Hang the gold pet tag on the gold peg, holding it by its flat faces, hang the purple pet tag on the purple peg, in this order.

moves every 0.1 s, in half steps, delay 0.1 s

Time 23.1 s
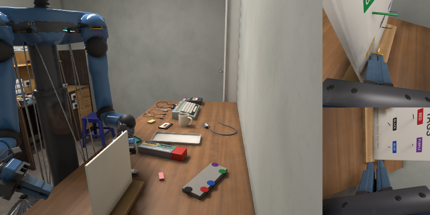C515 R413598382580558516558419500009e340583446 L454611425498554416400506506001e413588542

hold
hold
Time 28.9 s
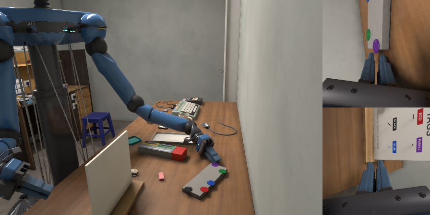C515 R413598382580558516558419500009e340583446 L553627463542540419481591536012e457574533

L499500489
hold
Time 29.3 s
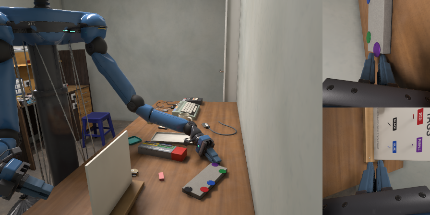C515 R413598382580558516558419500009e340583446 L553628461542541419481591536012e458573532

hold
L500500500500500500496
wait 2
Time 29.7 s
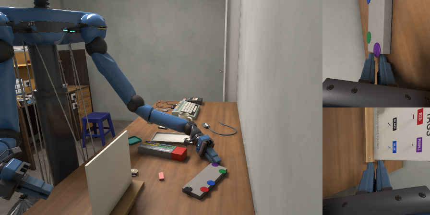C515 R413598382580558516558419500009e340583446 L553628461542541419481591536012e458573532

hold
L498498501500500500497
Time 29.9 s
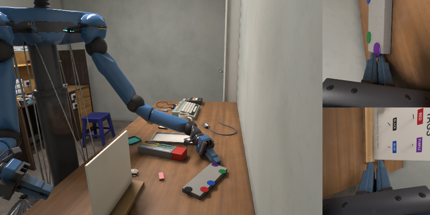C515 R413598382580558516558419500009e340583446 L553627461542541419481591536006e458573532

hold
hold
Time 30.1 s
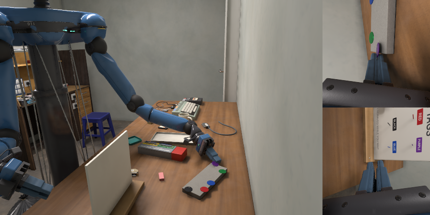C515 R412598382580558516558419500009e340583446 L553626461542540419482592535001e458573532

L498512501
hold
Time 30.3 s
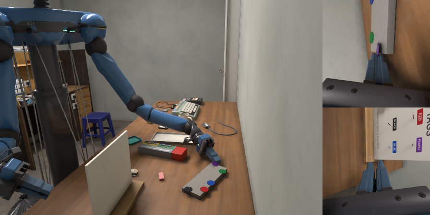C515 R412598382580558516558419500009e340583446 L553626461543539418482592535001e458573532

L498510501503500501497
L498510501503500501504
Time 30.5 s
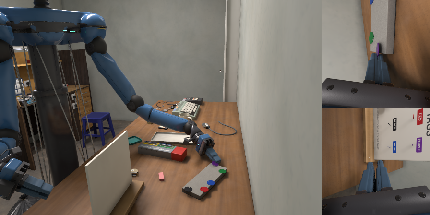C515 R412598382580558516558419500009e340583446 L553626461543539418482592534001e458573532

L498512501504500500490
hold
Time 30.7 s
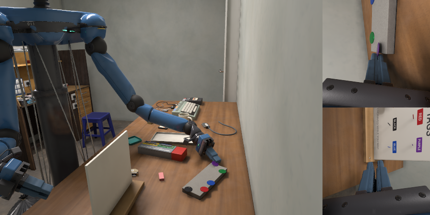C515 R412598382580558516558419500009e339583446 L553626461543539418482592534000e458573532

hold
L499500503
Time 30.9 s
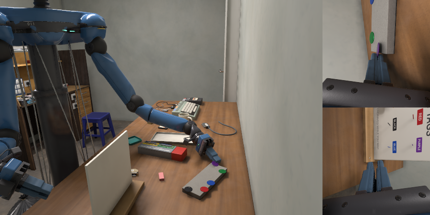C515 R412598382580558516558419500009e339583446 L553626461543539418482592534001e458574532

L500488504503500503500
L502476505
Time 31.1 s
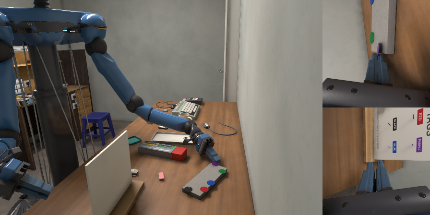C515 R413599382580558516558419500009e339583446 L553625461543540419481592535000e457574532

L500466500501502502500
L484464483500508509500
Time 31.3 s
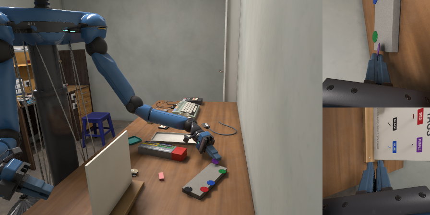C515 R413599382580558516558419500009e340583446 L554622462542541419481591536000e456575532

L466464465497512517500
L452464447497514523500
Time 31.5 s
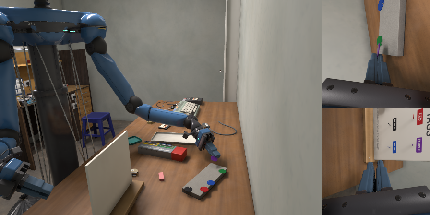C515 R413598382580558516558419500009e340583446 L551618459537542417478591536000e455575532

L441464437500516529500
L434460433503518531500
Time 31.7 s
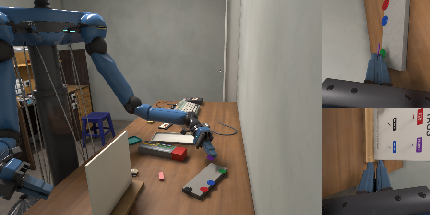C515 R413598382580558516558419500009e340583446 L545614453529544415471588537000e455575531

L430458433505516531500
L428454434508514532500
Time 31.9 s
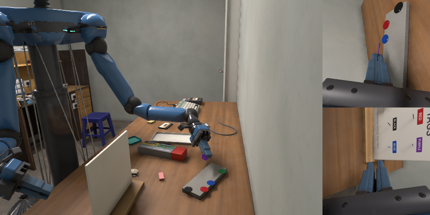C515 R413598382580558516558419500009e340583446 L538610445518549414463584540000e454575528

L427454437510512531500
L428454438513510529500
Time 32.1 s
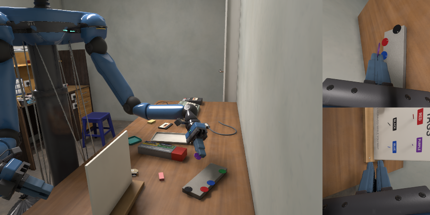C515 R413598382580558516558419500009e340583446 L530605438508553416456578545000e454574525

L427454441515508528500
L426450444519504527500
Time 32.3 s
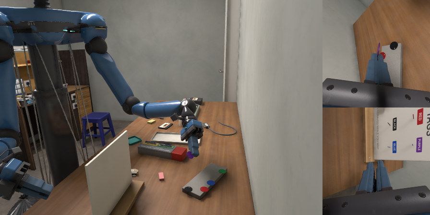C515 R413598382580558516558419500009e340583446 L522600431499558419449570550000e454573521

L425450446521502526500
L425448451521498521500
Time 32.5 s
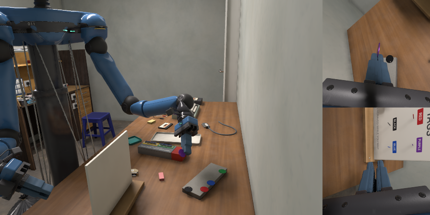C515 R413598382580558516558419500009e340583446 L513595425492564423443560556000e454571517

L424448453522494519500
L425448455522492519500
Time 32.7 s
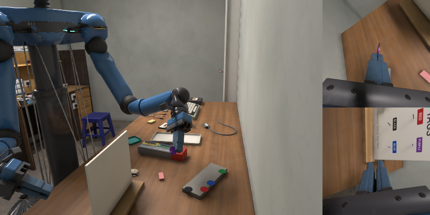C515 R413598382580558516558419500009e340583446 L505589420488569429438551560000e453570512

L424448458521490517500
L423448461522486514500
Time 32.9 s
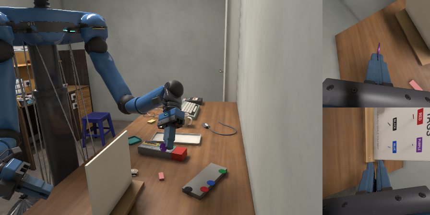C515 R413598382580558516558419500009e340583446 L497583415486574434432541561000e452568507

L421448461521482512500
L420450464520480511500
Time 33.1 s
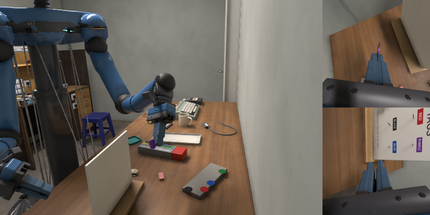C515 R413598382580558516558419500009e340583446 L488578411486578439427533560000e450566502

L419452467519478509500
L417454467517474508500
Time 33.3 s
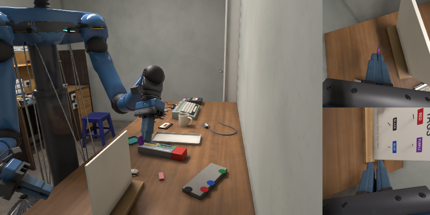C515 R413598382580558516558419500009e340583446 L479572407487582445421526556000e447564497

L412458470514472507500
L408466472513472505500
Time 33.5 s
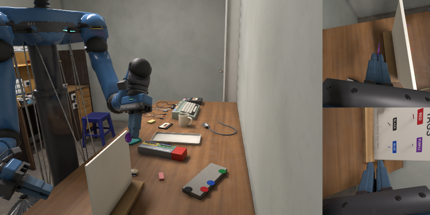C515 R413599382580558516558419500009e340583446 L470567403491585449415520549000e443562492

L407478474513470505500
L406496477513470505500
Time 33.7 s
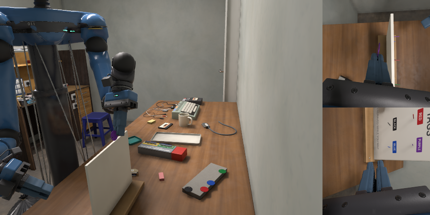C515 R413598382580558516558419500009e340583446 L459564400495588452410516540000e438561488

L408516481514472502500
L419544486516476497500
